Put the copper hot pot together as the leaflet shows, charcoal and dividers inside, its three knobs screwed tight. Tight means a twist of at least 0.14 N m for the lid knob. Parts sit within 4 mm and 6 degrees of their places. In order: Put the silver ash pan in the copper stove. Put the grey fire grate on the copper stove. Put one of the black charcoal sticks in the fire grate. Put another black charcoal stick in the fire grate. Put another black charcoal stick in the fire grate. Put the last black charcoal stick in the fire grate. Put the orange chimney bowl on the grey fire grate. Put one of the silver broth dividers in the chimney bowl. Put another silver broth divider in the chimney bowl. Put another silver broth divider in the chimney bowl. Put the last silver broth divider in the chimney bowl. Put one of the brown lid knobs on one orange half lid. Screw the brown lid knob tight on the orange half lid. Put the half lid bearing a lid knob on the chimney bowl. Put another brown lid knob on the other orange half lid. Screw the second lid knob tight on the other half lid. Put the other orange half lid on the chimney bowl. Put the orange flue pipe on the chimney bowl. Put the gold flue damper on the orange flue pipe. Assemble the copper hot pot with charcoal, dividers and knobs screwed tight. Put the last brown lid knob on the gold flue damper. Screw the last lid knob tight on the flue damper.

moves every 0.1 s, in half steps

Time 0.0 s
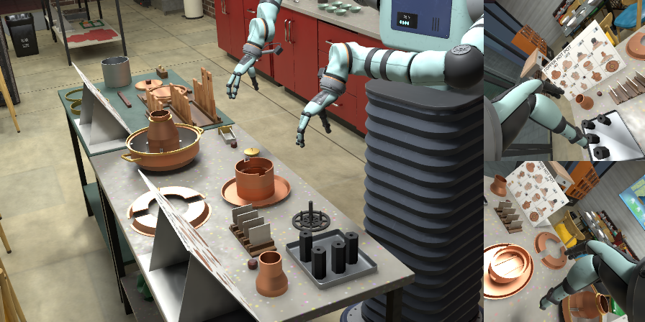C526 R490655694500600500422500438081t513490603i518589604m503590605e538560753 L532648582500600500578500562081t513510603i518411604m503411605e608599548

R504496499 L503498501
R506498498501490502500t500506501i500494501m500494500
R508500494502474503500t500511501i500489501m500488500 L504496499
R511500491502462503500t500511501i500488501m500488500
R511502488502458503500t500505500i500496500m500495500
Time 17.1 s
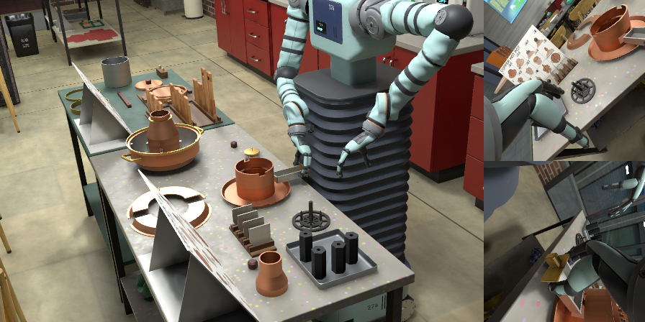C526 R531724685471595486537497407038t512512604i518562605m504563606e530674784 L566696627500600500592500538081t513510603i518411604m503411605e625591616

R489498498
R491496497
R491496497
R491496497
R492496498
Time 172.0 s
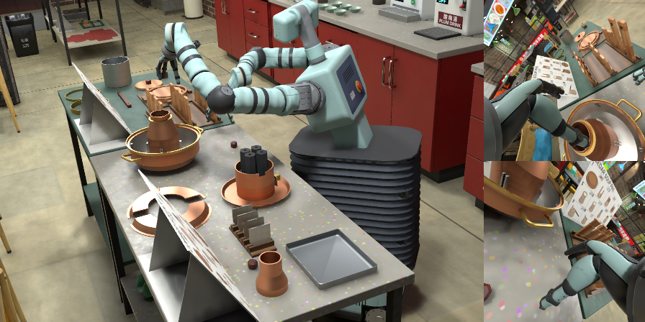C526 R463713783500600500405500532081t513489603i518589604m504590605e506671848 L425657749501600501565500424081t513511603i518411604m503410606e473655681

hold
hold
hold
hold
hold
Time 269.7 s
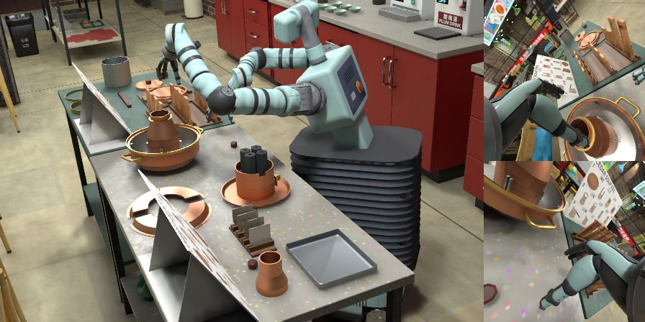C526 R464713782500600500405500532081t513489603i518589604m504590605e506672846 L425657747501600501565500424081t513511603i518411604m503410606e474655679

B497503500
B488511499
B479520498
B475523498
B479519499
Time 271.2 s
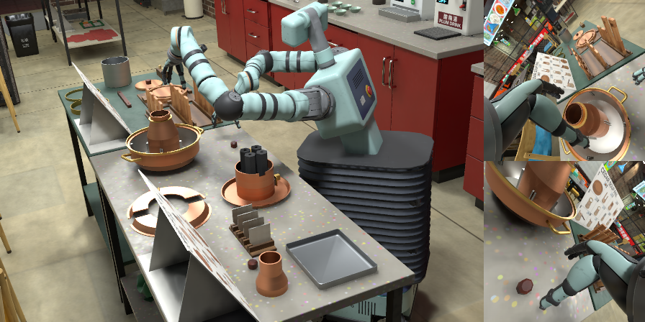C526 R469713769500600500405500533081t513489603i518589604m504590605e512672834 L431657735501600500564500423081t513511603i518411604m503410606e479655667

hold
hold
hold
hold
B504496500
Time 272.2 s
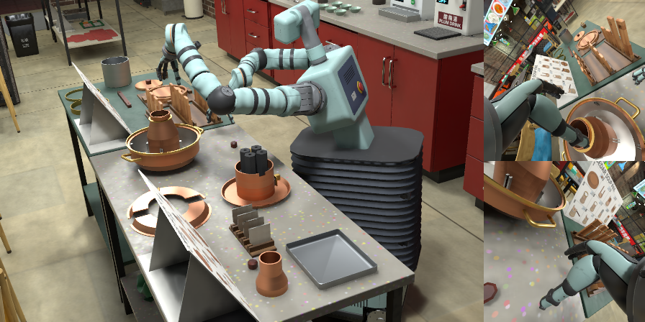C526 R463714783501600499405501532081t513489603i518589604m504590605e506672847 L424658749501600500564499423081t513511603i518411604m503410606e474655680

hold
hold
hold
hold
hold
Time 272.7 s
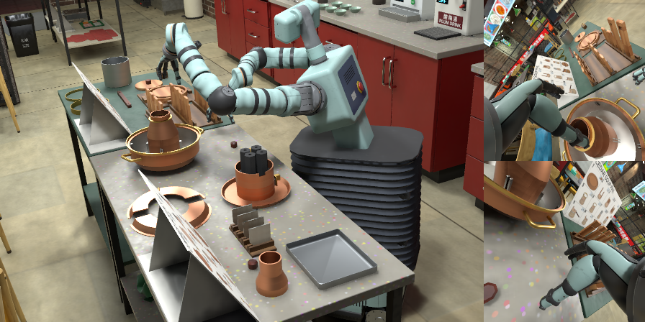C526 R464713782500600500405500532081t513489603i518589604m504590605e506672847 L425657747500600501564500424081t513511603i518411604m503410606e473655680

hold
hold
hold
hold
hold
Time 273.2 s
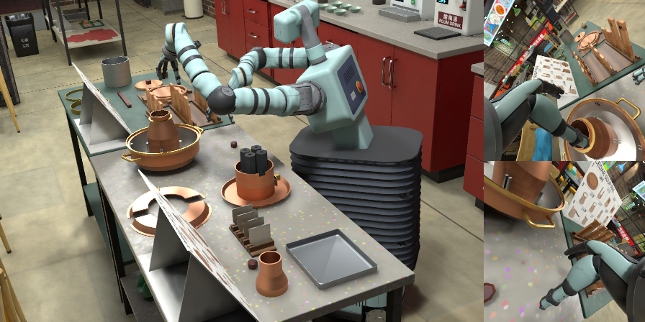C526 R464713782500600500405500532081t513489603i518589604m504590605e506672847 L425657747500600501564500424081t513511603i518411604m503410606e473655680

hold
hold
hold
hold
hold
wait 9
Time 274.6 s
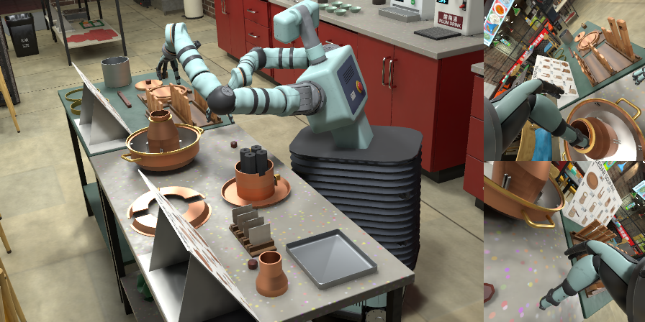C526 R463713782500600500405500532081t513489603i518589604m504590605e506672847 L425657748501600501564500424081t513511603i518411604m503410606e473655680

B495505500
B485514501
B477521501
B476522501
B483516501
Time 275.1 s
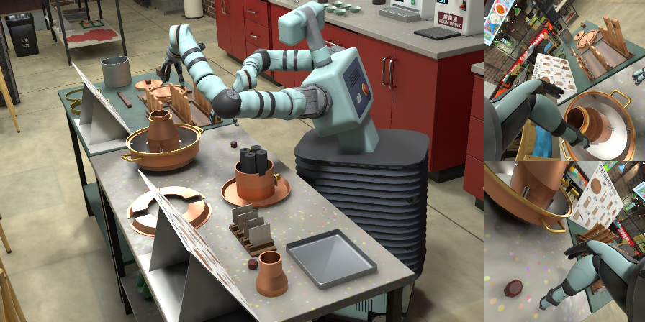C526 R469713771500600500405500532081t513489603i518589604m504590605e510671836 L430657736500600501565501424081t513511603i518411604m503410606e479655669

hold
hold
hold
hold
hold
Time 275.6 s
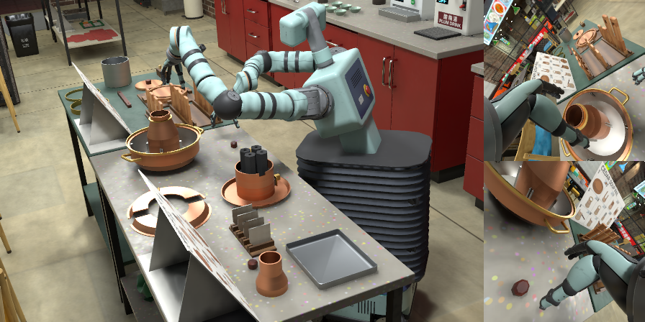C526 R469714771500600499405501532081t513489603i518589604m504590605e511672835 L430658736501600500565500424081t513511603i518411604m503410606e479655667

hold
hold
hold
hold
hold
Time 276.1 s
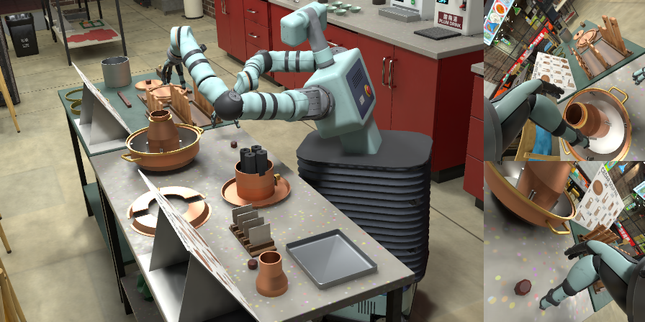C526 R469713770500600500405500532081t513489603i518589604m504590605e511672834 L430657735501600500565500424081t513511603i518411604m503410606e479655667

hold
hold
hold
B504496500
B512488500
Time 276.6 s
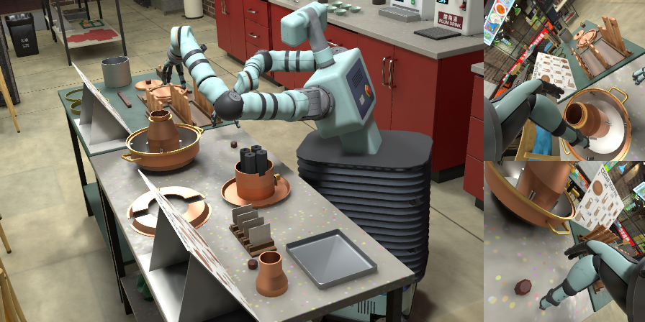C526 R469713770500600500405500532081t513489603i518589604m504590605e511672835 L430657735500600501565500424081t513511603i518411604m503410606e479655668

B520479500
B523476499
B518482499
B509492500
hold
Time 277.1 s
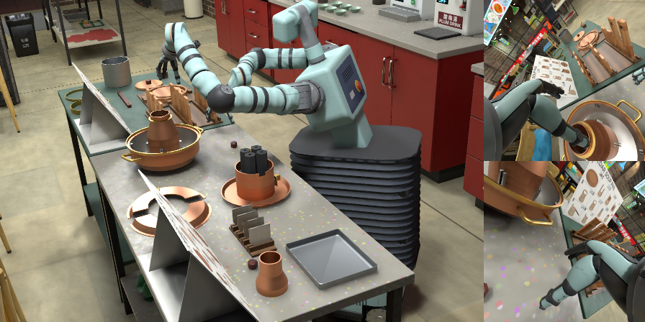C526 R463714785500600499405501532081t513489603i518589604m504590605e506672847 L424658750501600500565499424081t513511603i518411604m503410606e474655680

hold
hold
hold
hold
hold
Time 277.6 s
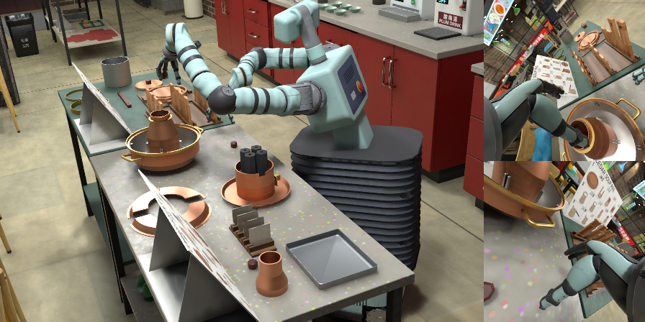C526 R464713783500600500405500532081t513489603i518589604m504590605e506672847 L425657748501600500565500424081t513511603i518411604m503410606e474655680

hold
hold
hold
hold
hold
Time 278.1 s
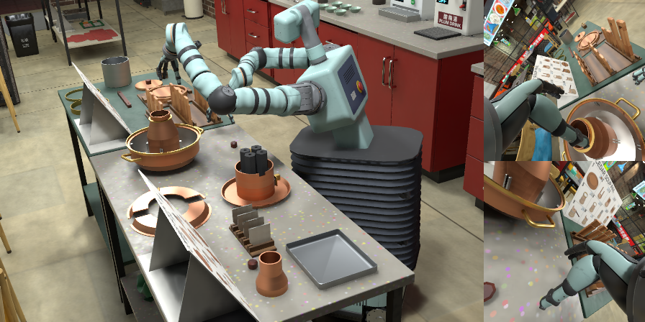C526 R464713782500600500405500532081t513489603i518589604m504590605e506672847 L425657747501600501565500424081t513511603i518411604m503410606e474655680

hold
hold
hold
hold
hold
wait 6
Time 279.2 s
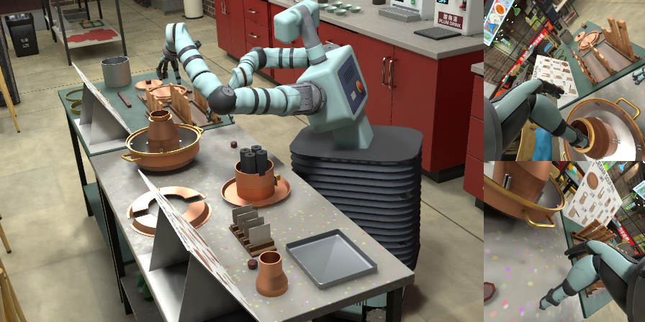C526 R464713782500600500405500532081t513489603i518589604m504590605e506672847 L425657747501600501565500424081t513511603i518411604m503410606e474655680

B499501500
B492509500
B483519500
B477525499
B478524499
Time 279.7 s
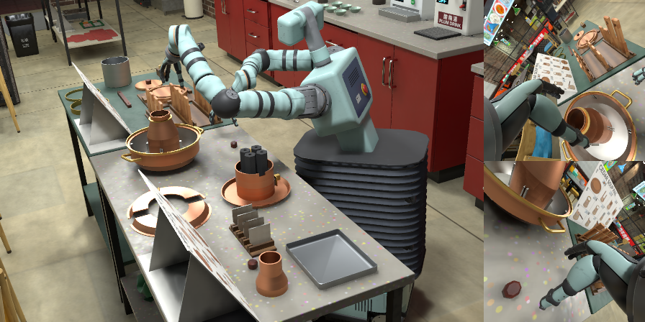C526 R468713771500600500405500532081t513489603i518589604m504590605e509671838 L430657736500600501564500424081t513511603i518411604m503410606e477655671

B486516500
hold
hold
hold
hold
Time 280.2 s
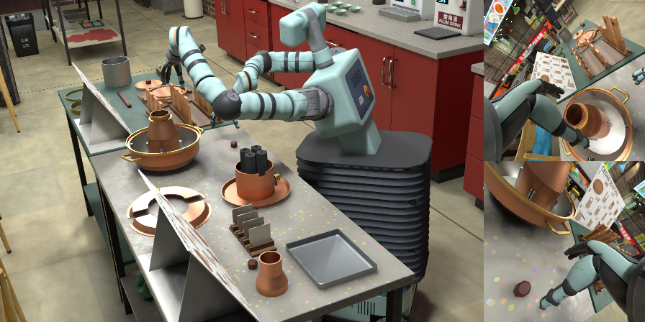C526 R468714770500600499405501532081t513489603i518589604m504590605e511672834 L430658735501600500564499424081t513511603i518411604m503410606e478655667

hold
hold
hold
hold
hold
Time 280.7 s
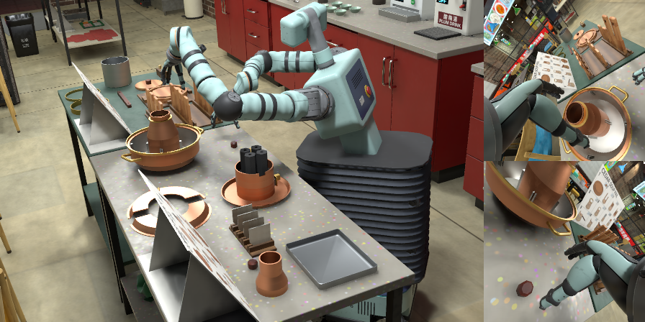C526 R469713769500600500405500532081t513489603i518589604m504590605e511672833 L430657734501600500565500424081t513511603i518411604m503410606e479655666

hold
hold
hold
hold
B502498500
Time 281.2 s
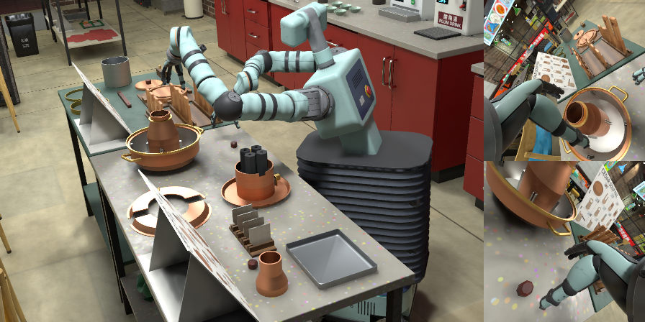C526 R469713769500600500405500532081t513489603i518589604m504590605e511672833 L430657734501600501565500424081t513511603i518411604m503410606e479655666

B510490500
B520480500
B524475500
B521479500
B511489500
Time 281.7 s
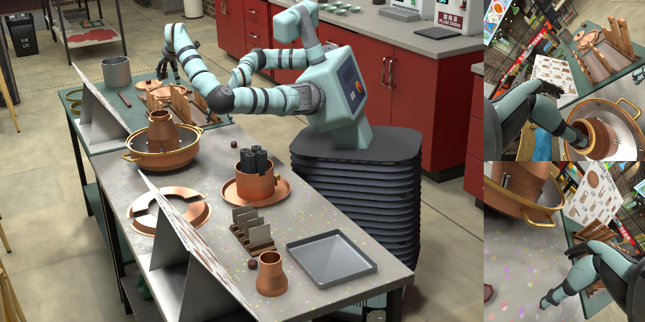C526 R463714784501600499405501532081t513489603i518589604m504590605e506672846 L424658749501600499564499424081t513511603i518411604m503410606e473655679

L509492482
hold
hold
hold
hold
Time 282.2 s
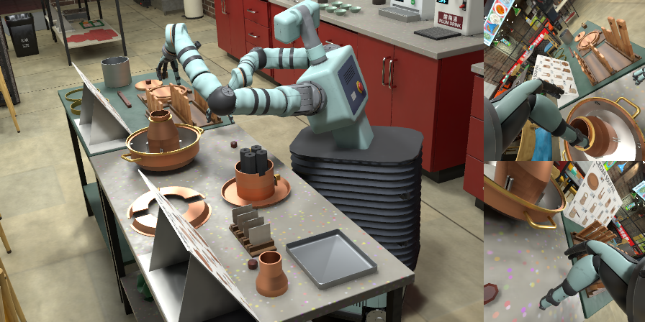C526 R463713782500600500405500532081t513489603i518589604m504590605e506672846 L425657747501600500565500424081t513511603i518411604m503410606e474655679

hold
hold
hold
hold
hold
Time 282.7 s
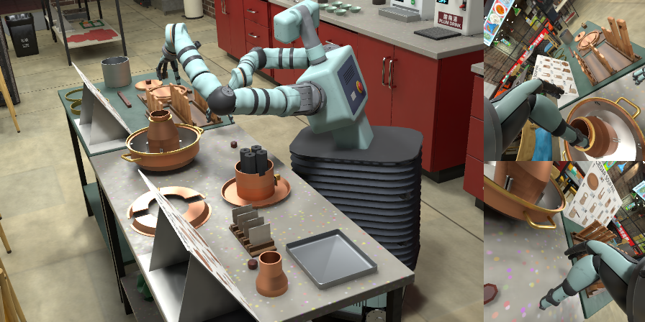C526 R464713782500600500405500532081t513489603i518589604m504590605e506672846 L425657747501600501565500424081t513511603i518411604m503410606e474655679

hold
hold
hold
hold
hold
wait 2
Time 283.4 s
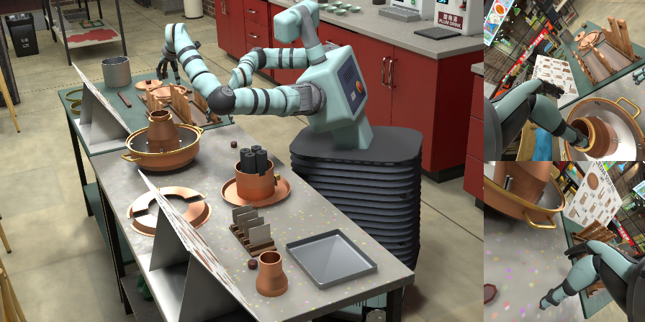C526 R463713782500600500405500532081t513489603i518589604m504590605e506672846 L425657747501600501565500424081t513511603i518411604m503410606e474655679

hold
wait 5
B494505500
B483515499
B475522499
B475522500
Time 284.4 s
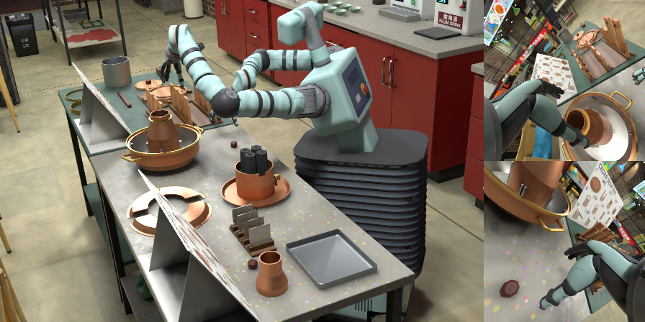C526 R468713772500600500405500532081t513489603i518589604m504590605e510671839 L430657738500600501564500423081t513511603i518411604m503410606e478655671

B482515500
hold
hold
hold
hold
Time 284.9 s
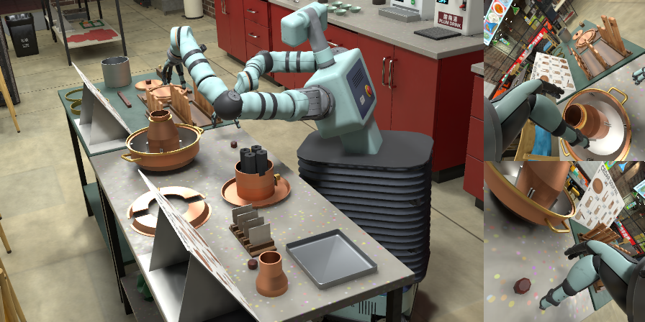C526 R469714770501600499405501533081t513489603i518589604m504590605e513672834 L430658736501600500564499423081t513511603i518411604m503410606e479655667

hold
hold
hold
hold
hold
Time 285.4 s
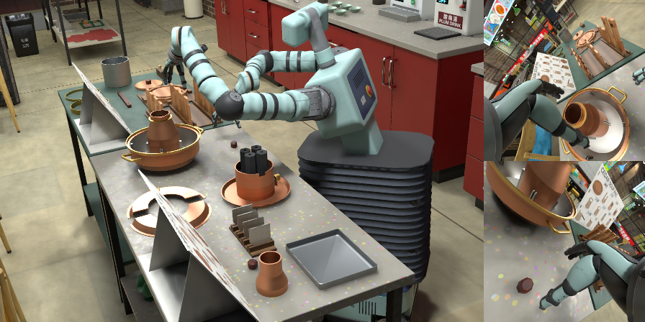C526 R470713769500600500405500532081t513489603i518589604m504590605e513672834 L431657735501600500564500423081t513511603i518411604m503410606e480655667

hold
hold
hold
hold
B505496500
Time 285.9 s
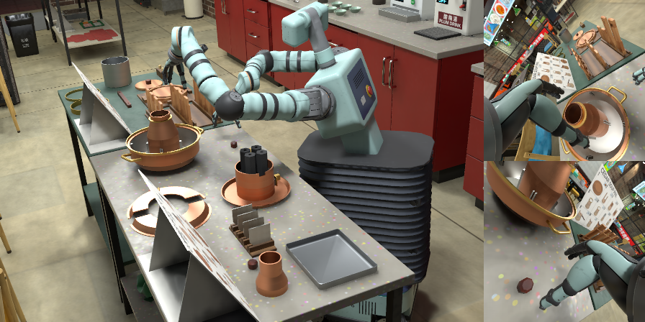C526 R470713769500600500405500532081t513489603i518589604m504590605e513672834 L431657734501600501564500423081t513511603i518411604m503410606e480655667

B515487500
B523479499
B526476499
B521481499
B510491500
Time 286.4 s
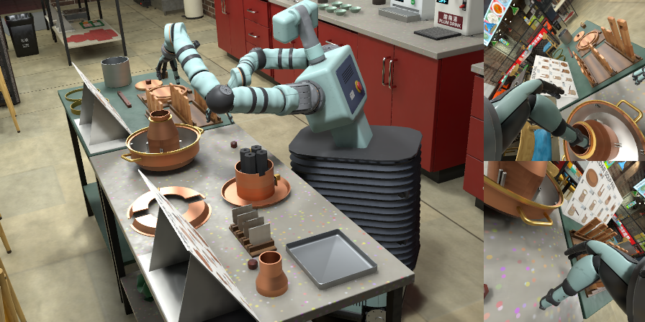C526 R463714785501600499406501533081t513489603i518589604m504590605e507672847 L424658751501600500564499423081t513511603i518411604m503410606e473655680

hold
hold
hold
hold
hold
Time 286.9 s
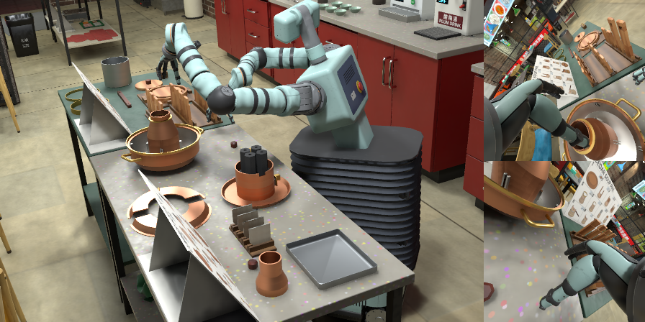C526 R463713783500600500405500533081t513489603i518589604m504590605e506672848 L425657749501600500564500423081t513511603i518411604m503410606e473655680

hold
hold
hold
hold
hold
